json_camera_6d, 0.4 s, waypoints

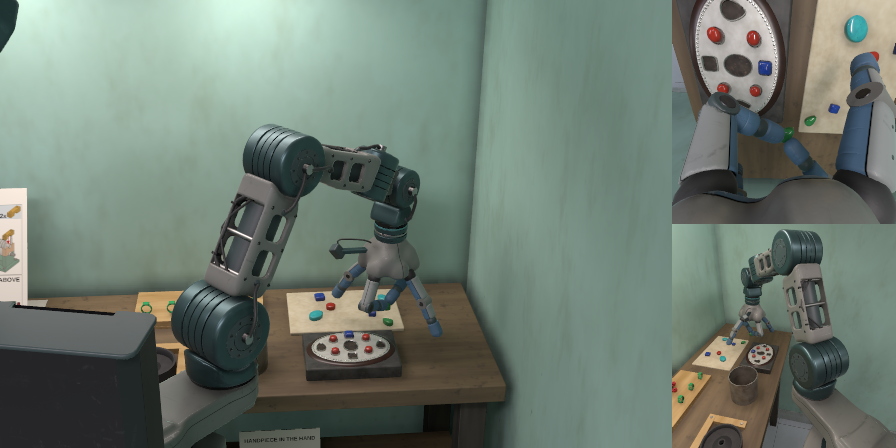R 92 165 1778, -3 90 44, 58 -34 74, 7, tips 0 -13 127, 109 0 150, 0 13 127, -109 0 150. Base. Camera 951, 1 -91 -42
{"arm": {"position": [0.092, 0.165, 1.778], "rotation": [-0.812, -0.280, 0.513, 0.583, -0.339, 0.738], "gripper": 0.007, "thumb": [0.000, -0.013, 0.127], "index": [0.109, 0.000, 0.150], "middle": [0.000, 0.013, 0.127], "ring": [-0.109, 0.000, 0.150]}, "base": [0.000, 0.000, 0.000]}

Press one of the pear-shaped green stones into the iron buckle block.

{"arm": {"position": [0.085, 0.178, 1.743], "rotation": [-0.535, -0.390, 0.749, 0.844, -0.219, 0.489], "gripper": 0.004, "thumb": [0.000, -0.011, 0.126], "index": [0.109, 0.000, 0.150], "middle": [0.000, 0.011, 0.125], "ring": [-0.109, 0.000, 0.150]}, "base": [0.000, 0.000, 0.000]}
